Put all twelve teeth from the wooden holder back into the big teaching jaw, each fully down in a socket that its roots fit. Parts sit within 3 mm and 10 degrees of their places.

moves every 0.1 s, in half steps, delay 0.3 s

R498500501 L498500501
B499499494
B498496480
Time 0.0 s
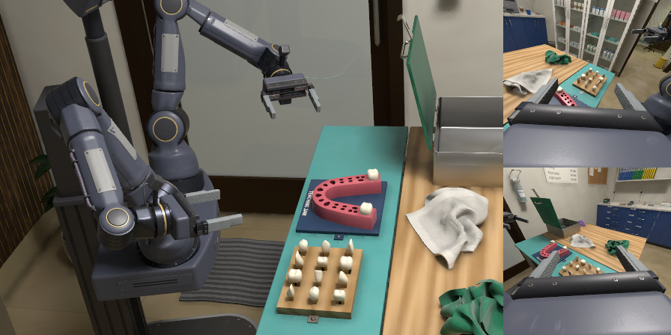C531 R464714570591517539540493409110e385667612 L502727687522524405403491476110e427668754

B497492462
B495489447
B494488441
R497498499 B494489441
B495490448
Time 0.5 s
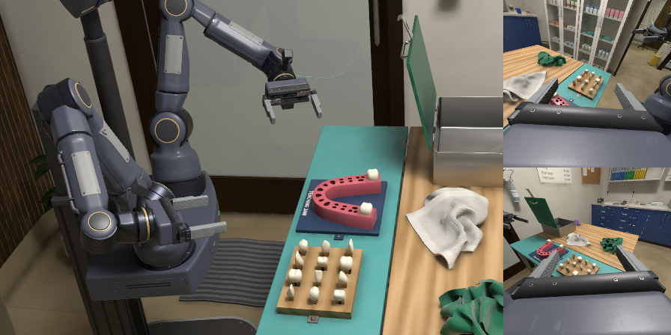C531 R454714563593517532533493406110e381667611 L502727677514524404402491483110e430668750

B496493464
B498496482
hold
hold
hold
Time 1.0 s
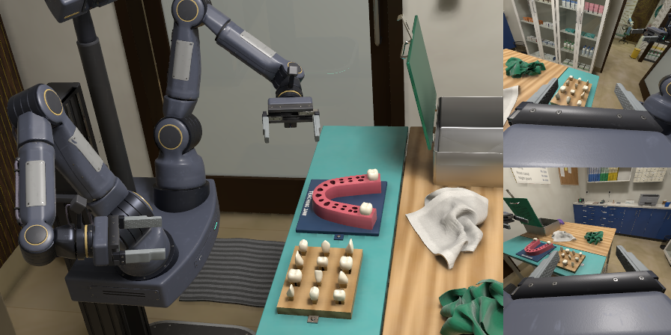C531 R430714549597517514516493402110e366667610 L498727652497524403400491501110e441668737

hold
L497506488502502499460
L495514472506504500460
L493524451510506498460
L491532435514506497500
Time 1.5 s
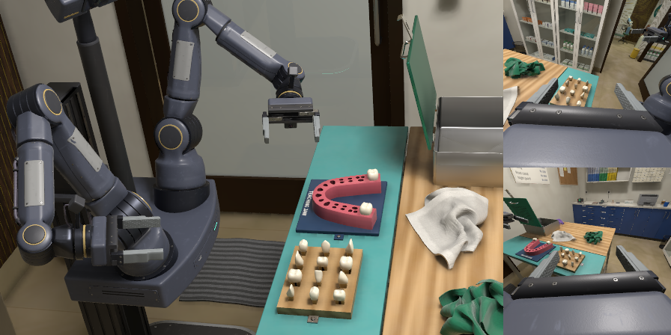C531 R430714550597517514516493402110e366667610 L498727652496525403400491502110e442668736

L489540420517508495460
L487548410519510494460
L485552407519512494473
L486552408519512494500
L487554410519510494500
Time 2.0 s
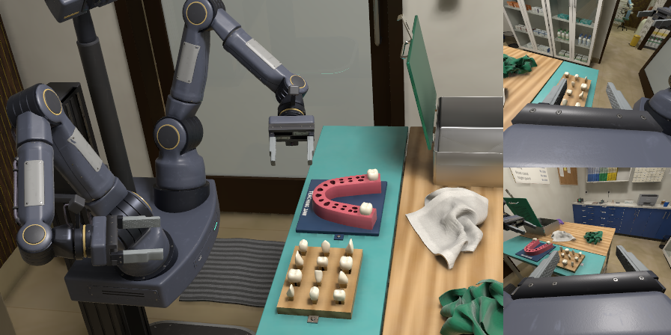C531 R430714550597517514516493402110e366667610 L496735636491536407400493507069e449669731

L488556412519510492500
L486558413519510492500
L488560418519510492500
L490562428516510491500
L491562441514508492500
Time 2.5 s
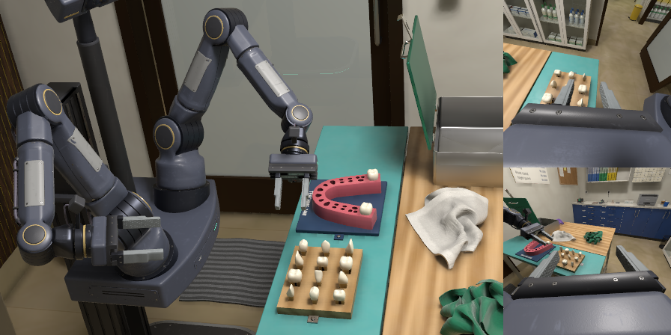C531 R430714549597517514516493401110e366667610 L492751610484553417402497517049e463673713

L493554462510506494500
L497540482
L500526496502500499500
L499514503
L499506503
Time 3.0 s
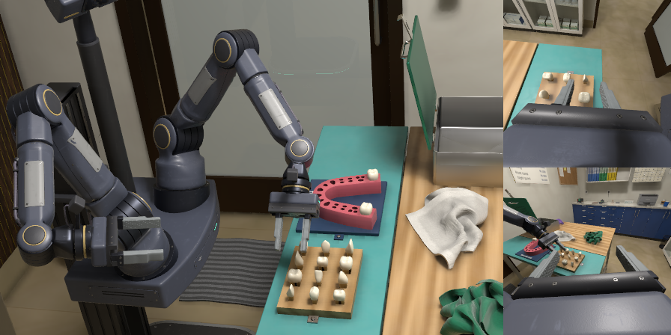C531 R430714549597517514516493401110e366667610 L490767594481564426403500525049e469680692

hold
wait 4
L497498503
L498496505
hold
hold
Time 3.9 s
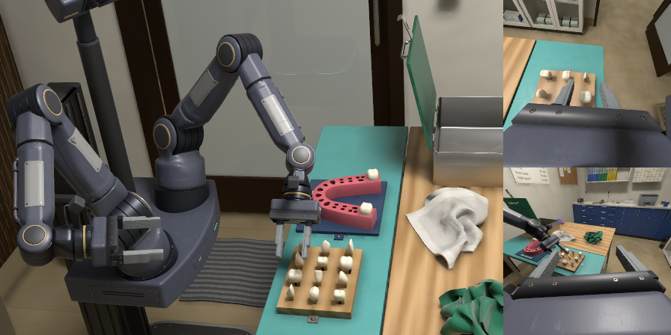C531 R430714549597517514516493402110e366667610 L490770594481564426403500524049e471682690

hold
L499516503
L500534504
L500548504
L499552503
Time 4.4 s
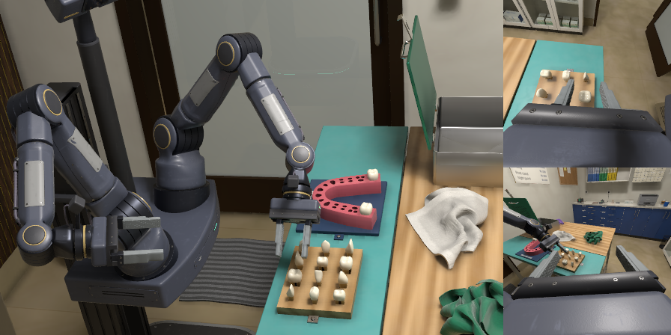C531 R430714549597517514516493402110e366667610 L490770594481564426403500524049e471682690

L499546503
L499534503
L499520503
L499510503
L499502503
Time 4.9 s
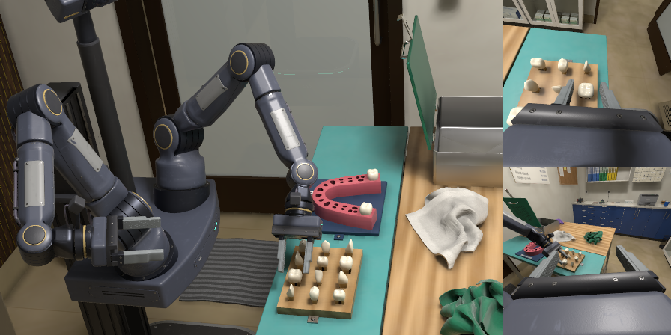C531 R431714549597517514516493402110e366667610 L490782595481564426403500524049e478689689

hold
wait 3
L498500501
L500500500499498498480
hold
hold
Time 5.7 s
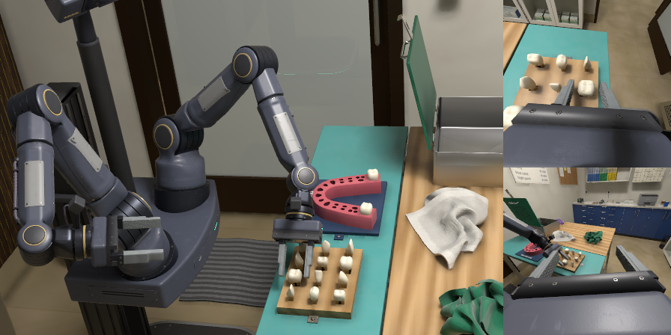C531 R430714549597517514516493402110e366667610 L490785595481564426403500524049e480691689

hold
hold
hold
L499496503
L499482503498500501496
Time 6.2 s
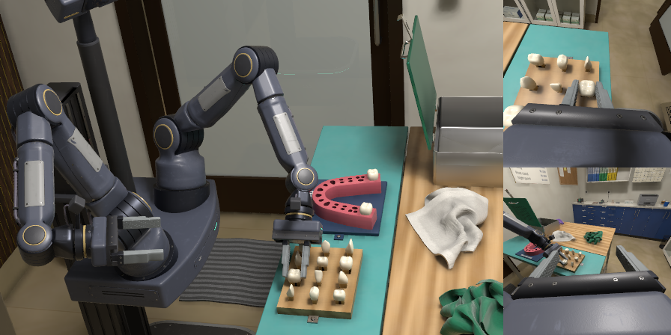C531 R430714549597517514516493402110e366667610 L490785594482564426403500524032e480691689

L499466503
L499448503502496499500
L502436506506488498500
L510436520510476498500
L523444536513468499500
L534460551513464499500
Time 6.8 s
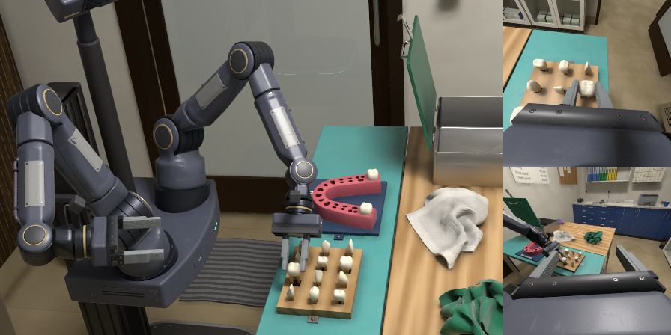C531 R431714549597517514516493402110e366667610 L491777595484565426402500521031e473684690

L541474559513462499500
L544486564511460500500
L543494562509462501500
L546498563509462501500
L546500565507462501500
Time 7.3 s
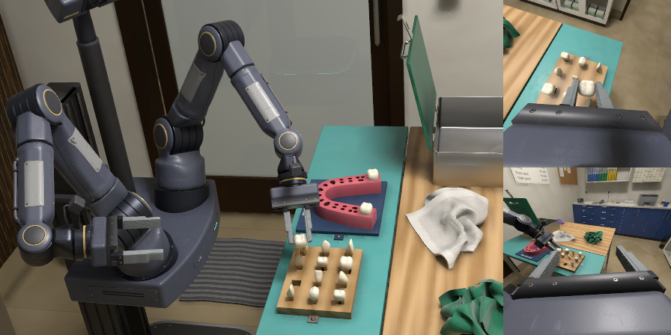C531 R430714549597517514516493402110e366667610 L498766604504572431400500494031e459673693

L544500566503460501500
L547498567500460500500
L547500567497460499500
L546500565496462495500
L546500565495462493500
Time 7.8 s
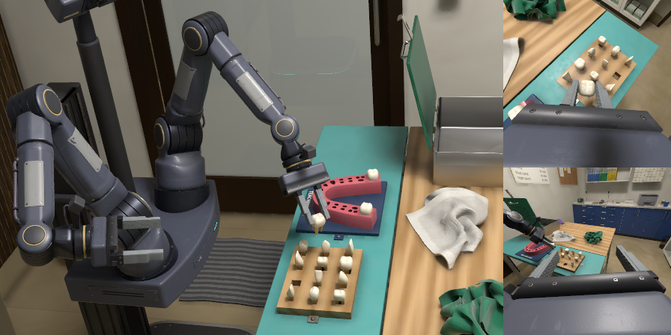C531 R430714549597517514516493402110e366667610 L510765621527576441409500459031e451669696

L544500566493462494500
L544502564491462493500
L543504562492462490500
L540508559493464488500
L532510547494470490500
